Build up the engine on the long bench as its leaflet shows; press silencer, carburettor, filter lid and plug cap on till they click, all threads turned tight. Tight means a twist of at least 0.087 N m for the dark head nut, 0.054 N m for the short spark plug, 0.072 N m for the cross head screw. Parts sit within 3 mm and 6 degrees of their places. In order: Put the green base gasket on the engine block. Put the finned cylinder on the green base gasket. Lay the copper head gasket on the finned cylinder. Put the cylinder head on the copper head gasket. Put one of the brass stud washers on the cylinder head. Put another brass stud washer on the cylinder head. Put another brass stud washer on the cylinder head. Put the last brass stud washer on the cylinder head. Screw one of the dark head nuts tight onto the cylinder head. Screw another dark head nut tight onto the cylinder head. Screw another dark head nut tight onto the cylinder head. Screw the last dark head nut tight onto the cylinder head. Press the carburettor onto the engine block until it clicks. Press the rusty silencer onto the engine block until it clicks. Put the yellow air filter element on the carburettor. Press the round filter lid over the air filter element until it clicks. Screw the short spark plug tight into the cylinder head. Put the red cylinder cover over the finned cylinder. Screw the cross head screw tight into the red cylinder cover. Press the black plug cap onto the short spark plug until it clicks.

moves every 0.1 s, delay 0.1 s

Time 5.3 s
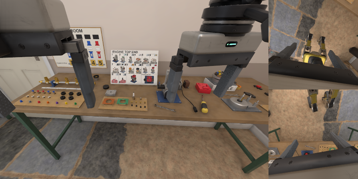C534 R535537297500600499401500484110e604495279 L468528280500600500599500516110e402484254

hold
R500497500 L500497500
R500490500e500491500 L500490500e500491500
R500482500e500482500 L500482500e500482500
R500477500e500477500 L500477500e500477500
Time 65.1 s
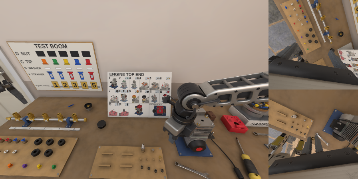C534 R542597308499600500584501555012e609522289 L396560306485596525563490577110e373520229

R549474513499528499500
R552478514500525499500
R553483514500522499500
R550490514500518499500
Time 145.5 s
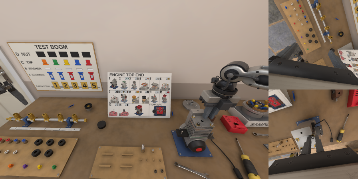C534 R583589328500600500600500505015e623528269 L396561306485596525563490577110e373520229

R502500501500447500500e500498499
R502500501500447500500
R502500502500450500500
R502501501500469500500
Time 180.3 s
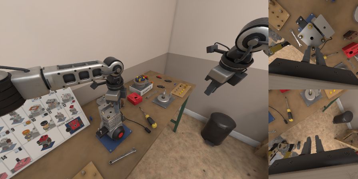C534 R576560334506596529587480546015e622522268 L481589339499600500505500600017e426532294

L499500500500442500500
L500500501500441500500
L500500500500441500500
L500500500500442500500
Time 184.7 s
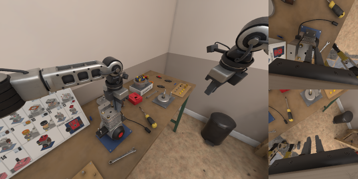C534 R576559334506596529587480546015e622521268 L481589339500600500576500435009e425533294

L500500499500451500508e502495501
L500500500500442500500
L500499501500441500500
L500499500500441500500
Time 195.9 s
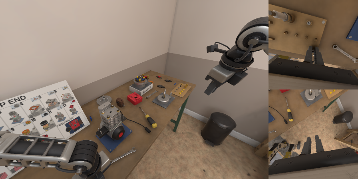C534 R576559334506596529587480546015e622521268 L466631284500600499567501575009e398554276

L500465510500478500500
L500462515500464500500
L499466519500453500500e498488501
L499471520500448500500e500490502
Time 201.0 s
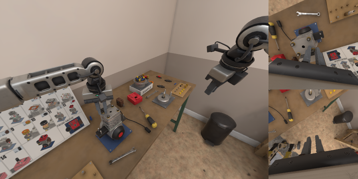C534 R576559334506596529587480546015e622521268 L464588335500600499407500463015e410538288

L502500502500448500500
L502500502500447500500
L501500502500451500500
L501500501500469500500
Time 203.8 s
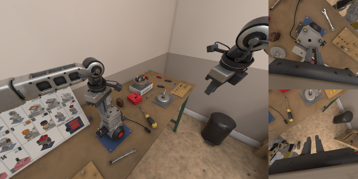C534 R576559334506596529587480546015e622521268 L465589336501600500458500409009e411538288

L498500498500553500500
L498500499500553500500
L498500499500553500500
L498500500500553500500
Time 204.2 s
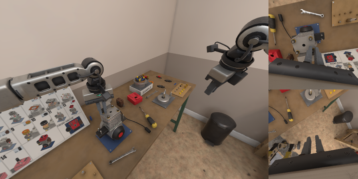C534 R576559334506596529587480546015e622521268 L464589335500600499406500466009e410538288

L498500500500549500500
L499500500500531500500
hold
L500500500500502500500
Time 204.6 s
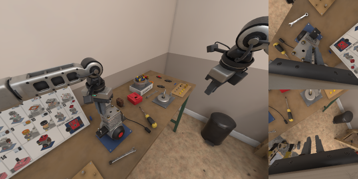C534 R576559334506596529587480546015e622521268 L463589335500600499402500522009e410538287

hold
hold
L502500500500477500510
L503500500500455500506
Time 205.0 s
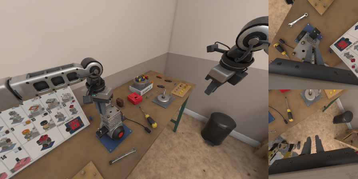C534 R576559334506596529587480546015e622521268 L463589335500600499402500519009e410538287

L503500501500447500500
L502500501500446500500
L502501501500446500500
L502501502500446500500
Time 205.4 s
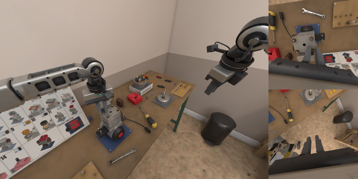C534 R576559334506596529587480546015e622521268 L464589335500600499418500443015e410538288

L502500502500446500500
L501499502500450500500e500497500
L500500501500469500500
L500500501500492500485
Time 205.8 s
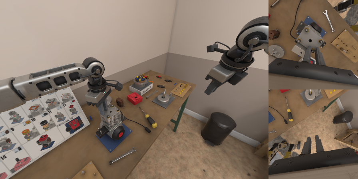C534 R576559334506596529587480546015e622521268 L465588336501600500478500403015e411538288

L499500499500521500500
L499500498500543500500
L498500498500552500500
L498500499500554500500
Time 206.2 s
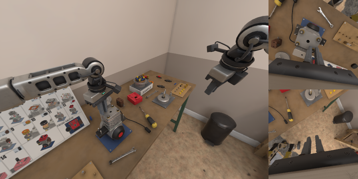C534 R576559334506595529587480546015e622521268 L465588335501600499443500418010e411538288

L498500499500554500500
L498500500501554500500
L498500500501554500500
L498500501501550500500
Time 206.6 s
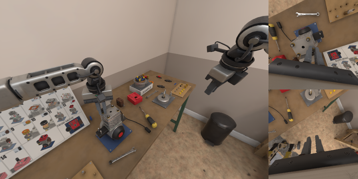C534 R576559334506595529587480546015e622521268 L464589335500600499401500485010e410538288

L499500501500531500500
L500500501500508500510
L502500501500480500505
L503500500500458500500
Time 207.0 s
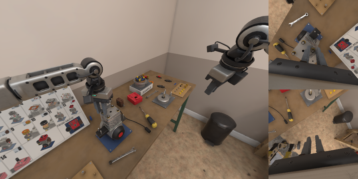C534 R576559334506596529587480546015e622521268 L463589335500600499401500517020e409537287

L503500500500448500500
L502500501500447500500
L502500501500447500500
L502500501500447500500
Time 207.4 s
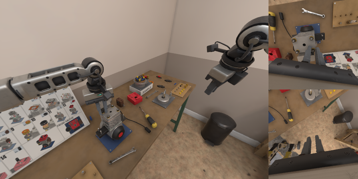C534 R576559334506596529587480546015e622521268 L464588335500600499417500445015e410538288

L502500502500447500500
L501500502499451500500
L500500501499469500500
L500500500500492500485
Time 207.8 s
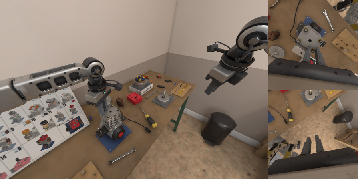C534 R576559334506596529587480546015e622521268 L465588336501600499475500403015e411539288

L500500499500520500500
L499500498500542500500
L499500498500552500500
L498500498500553500500
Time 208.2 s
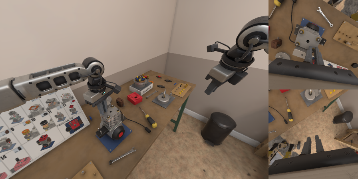C534 R576559334506596529587480546015e622521268 L465588335500600499441500419009e411539288

L498500499500553500500
L498500499501553500500
L498500500501553500500
L498500500500549500500
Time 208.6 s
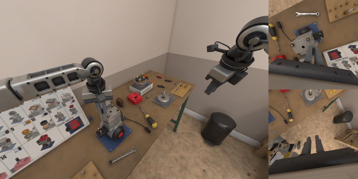C534 R576559334506596529587480546015e622521268 L464588335500600500401500485009e410538288

L499500501500531500500
L500500500500508500510
L502500500500480500506e500496500
L503500500500458500500
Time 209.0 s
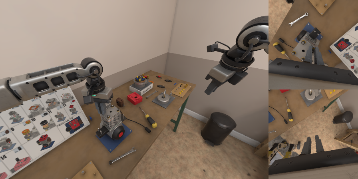C534 R576559334506596529587480546015e622521268 L463589335500600500401500517019e409538287

L502500501500448500500
L502500501500447500500
L502500501500447500500
L502500502500447500500
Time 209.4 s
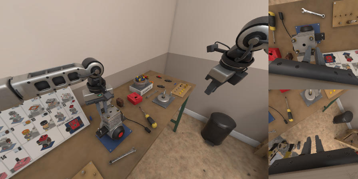C534 R576559334506596529587480546015e622521268 L464589335500600500417500445015e410537288

L501500502500447500500
L501500502500451500500
L501500501500469500500
L500500500500492500485
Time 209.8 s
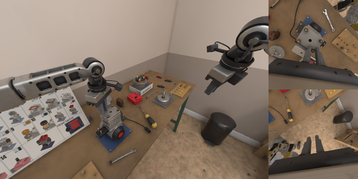C534 R576559334506596529587480546015e622521268 L465589336500600500475500403015e411538288

L499500499500520500500
L499500498500542500500
L498500498500552500500
L498500499500553500500
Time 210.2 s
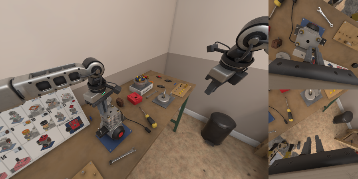C534 R576559334506596529587480546015e622521268 L465589335500600500441500419010e411538288

L498500499500553500500
L498500500500553500500
L498500500500553500500
L498500501500550500500
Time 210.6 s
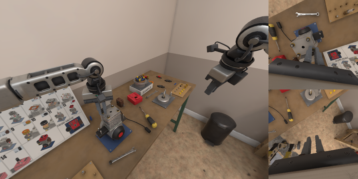C534 R576559334506595529587480546015e623521268 L464589335500600499401500485010e410538288

L499500501500531500500
L500500501501511500500
hold
hold
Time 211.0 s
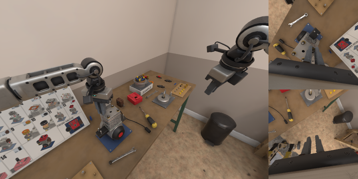C534 R576559334506595529587480546015e622521268 L463589335499600499403499523010e410538287

L502500501500477499510
L503500501500454499505
L503500502500446500500
L503501501500445500500
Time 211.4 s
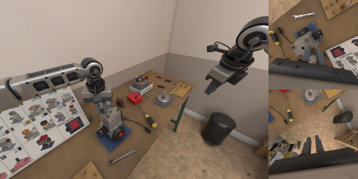C534 R576559334506596529587480546015e622521268 L464589335500600499402500480015e410538287

L503500501500445500500
L502500501499446500500
L501500502499446500500
L501500502500449500500
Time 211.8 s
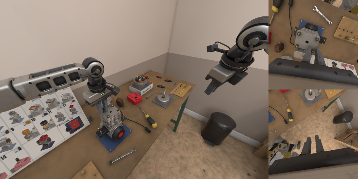C534 R576559334506596529587480546015e622521268 L465589335501600499447500415015e411539288

L501500501500468500500
L500500500500492500485
L499500499500521500500
L499500498500543500500
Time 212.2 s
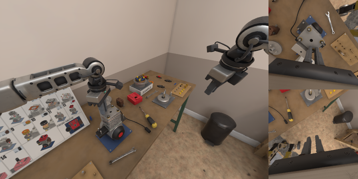C534 R576559334506596529587480546015e622521268 L465589336501600500478500403010e411539288

L499500498500553500500
L498500499500555500500
L498500499500555500500
L498500500501554500500
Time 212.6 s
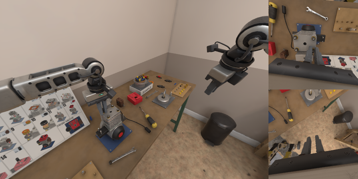C534 R576559334506595529587480546015e622521269 L464589335500600499415499447009e411539288

L498500500501554500500e498496499
L498500501501551500500
L499500501500532500500
L500500501500508500510
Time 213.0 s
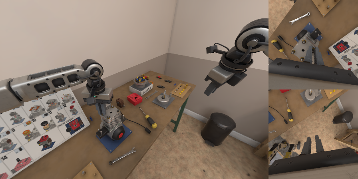C534 R576560334506595529587480546015e623522268 L463590335500600499402500519009e410539288

L502500501500480500506
L503500500500458500500
L503500500500448500500
L502500500500447500500
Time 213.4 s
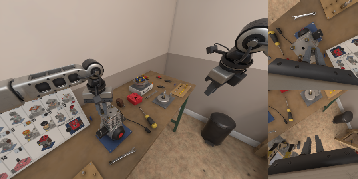C534 R576560334506596529587480546015e623522268 L464590335500600499402500481015e410539288

L502500501500447500500
L502500502500447500500
L501500502500447500500
L501500502500451500500
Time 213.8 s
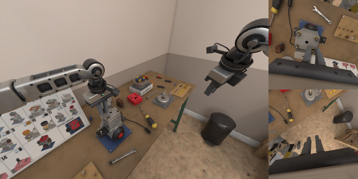C534 R576560334506596529587480546015e623522268 L465590335500600499445500417015e411540288

L501500501500469500500
L500500500500492500485
L499500499500520500500
L499500498500542500500
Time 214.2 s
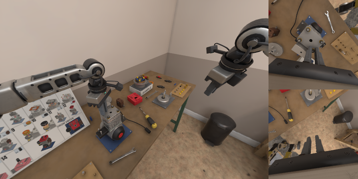C534 R576560334506596529587480546015e623522268 L465590336501600500474500404011e411540288

L498500498500552500500
L498500499500553500500
L498500500500553500500
L498500500500553500500
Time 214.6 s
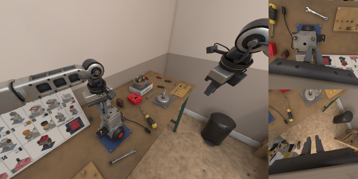C534 R576560334506595529587480546015e623522268 L464590335500600499415500448010e410540288

L498500501501553500500
L498500501501549500500
L499500501501531500500
L501500501500508500510
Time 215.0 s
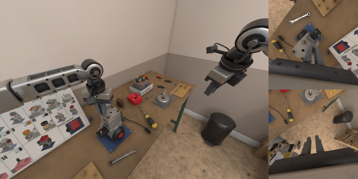C534 R576560334506595529587480546015e623522268 L463590335500600499402500518010e410539287

L502500501500480500505
L503500501500458500500
L503500500500449500500e500498500
L503500501500447500500
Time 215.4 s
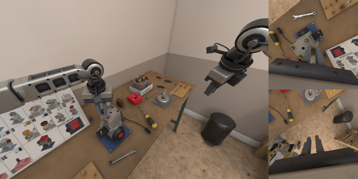C534 R576560334506596529587480546015e623522268 L464590335500600499402500481015e410539288

L502500501500447500500
L502500502500447500500
L501500502500447500500
L501500502500450500500
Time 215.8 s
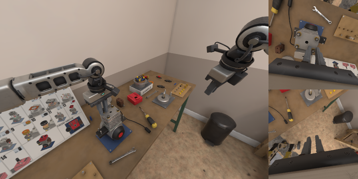C534 R576559334506595529587480546015e623521268 L465589335501600500444500417015e411538288

L500500501500469500500
L500500500500492500485
L499500499500520500500
L499500498500542500500
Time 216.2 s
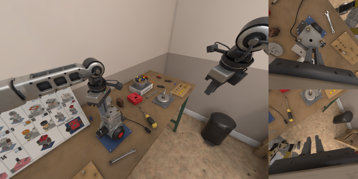C534 R576559334506596529587480546015e622521268 L465589336501600500474500403009e411539288

L499500498500552500500
L498500499500553500500
L498500499500553500500
L498500500501553500500
